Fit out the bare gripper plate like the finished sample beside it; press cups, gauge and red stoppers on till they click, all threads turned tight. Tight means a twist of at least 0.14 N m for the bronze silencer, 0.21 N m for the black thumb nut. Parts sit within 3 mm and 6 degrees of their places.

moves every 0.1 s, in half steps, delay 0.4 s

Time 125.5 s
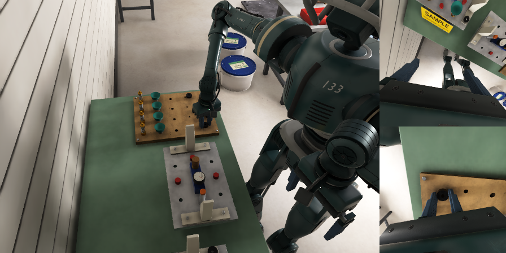C546 R521726470500600501411500454027e538629529 L565641323500600500459500591110e623611281

R501442490500490500500
R500424473500480500500
R500420455500470500500
R501426436500464500500
R502434423500462500500e449524467
R501444415501462499500e431532451
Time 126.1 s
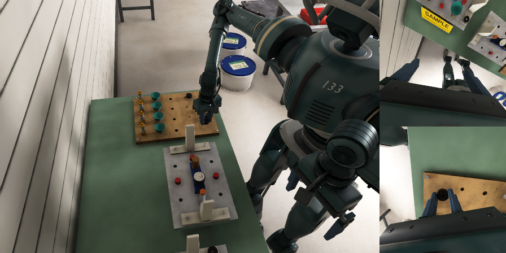C546 R521715467499600501415500447027e540626531 L565641323500600500459500591110e623611281

R500452411501464499500
R501456409499464499500
R500456411500464500500
R498458407500464500500
R496462405500464500500
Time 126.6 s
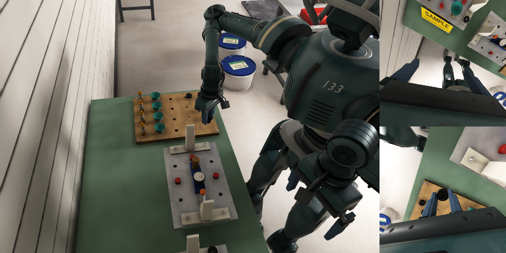C546 R521699448500600501436500423027e530630524 L565641323500600500459500591110e623611281

R494468405500464500500
R491472403500464500500
R486480402500464500500
R482486400497464500500
R478494402497464500500
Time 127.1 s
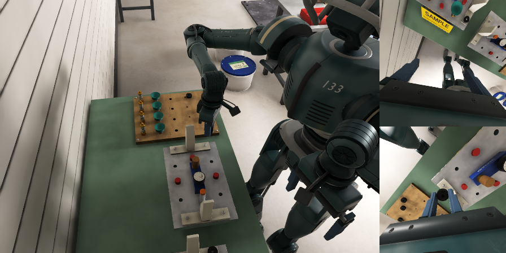C546 R520687420500600501470501405027e507638493 L565641323500600500459500591110e623611281

R475500402500464500500
R472506402500464500500
R469510402499464501500
R468516404499464501500
R468520404497464500500
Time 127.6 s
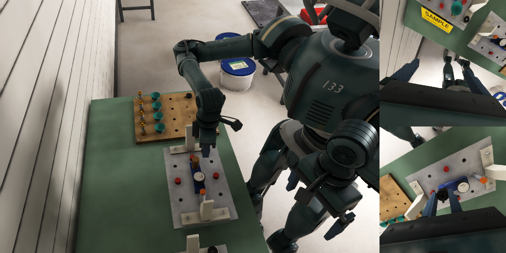C546 R515683395501600501501501400027e501638470 L565641323500600500459500591110e623611281

R467524408497464500500
R469534412499464501500
R473550425499466501500
R479560443499470501500
R486556471499482501500
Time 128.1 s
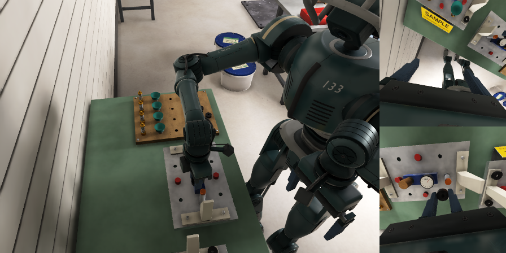C546 R506688366501600501539501408027e503637440 L565641323500600500459500591110e623611281

R494544492
R497526500499498501500
hold
hold
hold
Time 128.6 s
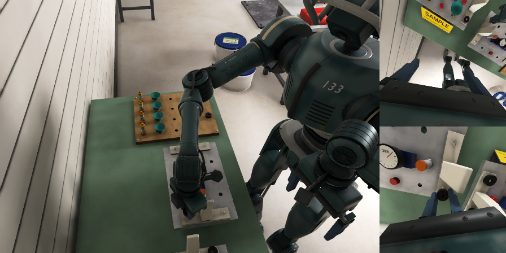C546 R502701353500600501557501418027e510640427 L565641323500600500459500591110e623611281

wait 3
R500504500
R501508499497502500500
R501510499
R500514500
R500516500
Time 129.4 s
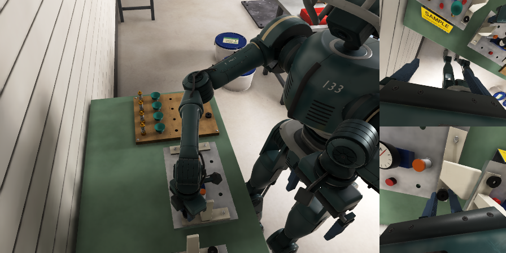C546 R501703353500600501558501419027e510641427 L565641323500600500459500591110e623611281

R501514499
R500508500
R500504500
hold
hold
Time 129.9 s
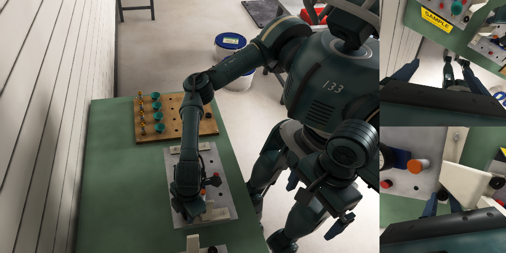C546 R502706353500600500557500418027e510642427 L565641323500600500459500591110e623611281

R500504500500536500500
R500504500500572500500
R500504500499586499500
R500504500499582499510
R500504500500550500505
R500504500500518500500
hold
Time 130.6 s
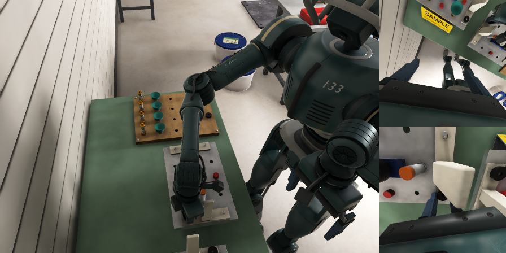C546 R502706353500600500526500403027e511643427 L565641323500600500459500591110e623611281

R504500498499502499500
R519496493498500490500
R532494491499500483500
R524496503501500487500
R505498515
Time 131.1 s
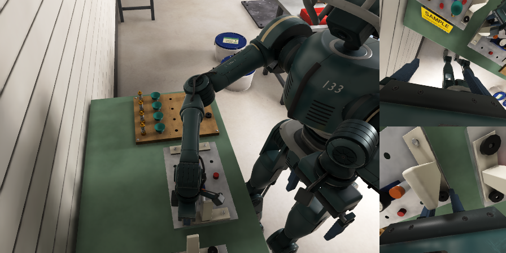C546 R502707353500600500495500400032e511644427 L565641323500600500459500591110e623611281

R464500516
R435500506
R443500494
R482500484
R533500484
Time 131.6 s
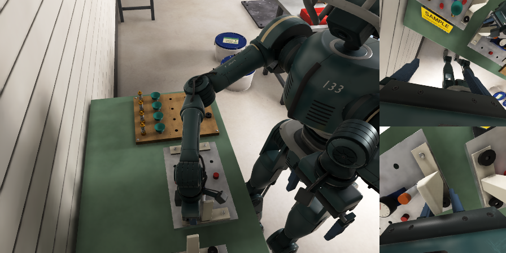C546 R506706354509600499495500400033e511645428 L565641323499600500459500591110e623611281

R563500495
R555500504
R516500515
R467502516
R435502506
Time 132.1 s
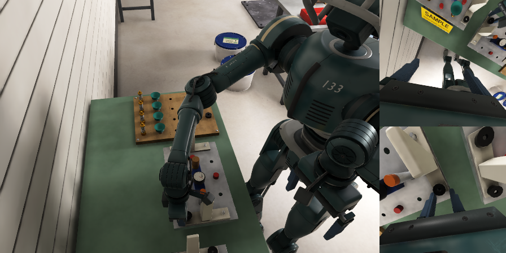C546 R501706353508600500495501400033e512644426 L565641323500600500459500591110e623611281

R446502494
R484500485
R534498483
R565500494e502518507
R554500506
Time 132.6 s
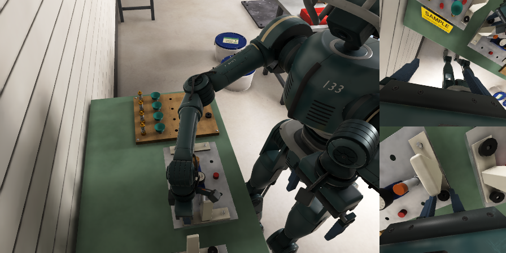C546 R498706354509600499495500400032e511643426 L565641323500600500459500591110e623611281

R516500515
R465502515
R437502505
R446500494
R484500485
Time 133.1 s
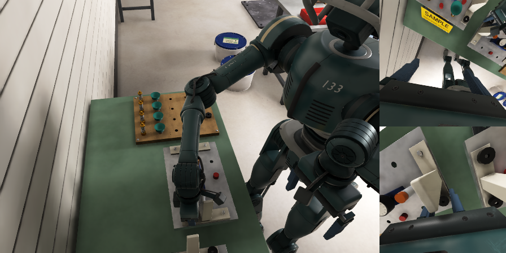C546 R506706353508600500495500400032e511646428 L565641323500600500459500591110e623611281

R535500485
R563500495
R554500503
R518500513
R467500516
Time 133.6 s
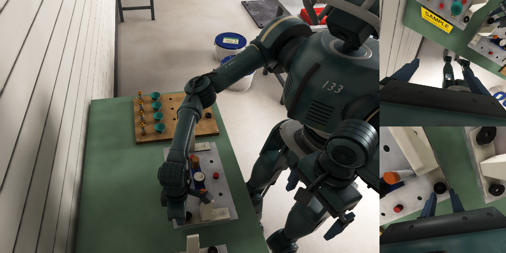C546 R498706353508600500495500400033e512644425 L565641323500600500459500591110e623611281

R435500506
R445500496
R484500485
R536500484
R563500495
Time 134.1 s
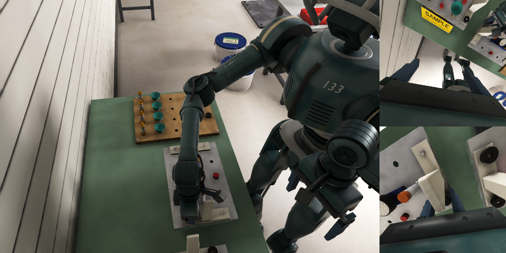C546 R504706354509600499496499400034e511645428 L565641323499600500459500591110e623611281

R555500504
R516500515
R465500515
R437500505
R446500494
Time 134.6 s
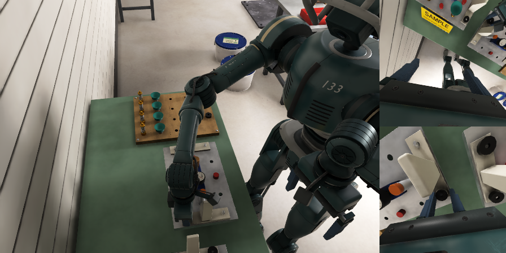C546 R505706352508600500495500400032e511645427 L565641323500600500459500591110e623611281

R484500485
R535500485
R565500494
R555500504
R519500515
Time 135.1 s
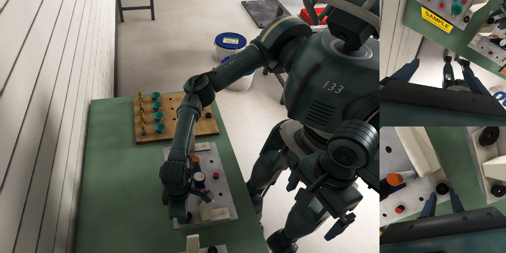C546 R497707353509600499495500400032e512644425 L565641323500600500459500591110e623611281

R465502515
R435502506
R447500496
R484500485
R534500483
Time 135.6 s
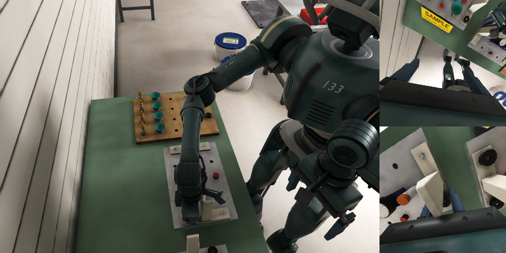C546 R505707354508600499495500400033e511645428 L565641323499600500459500591110e623611281

R563500492
R555500504e495518520
R518500513
R465500515
R435500506
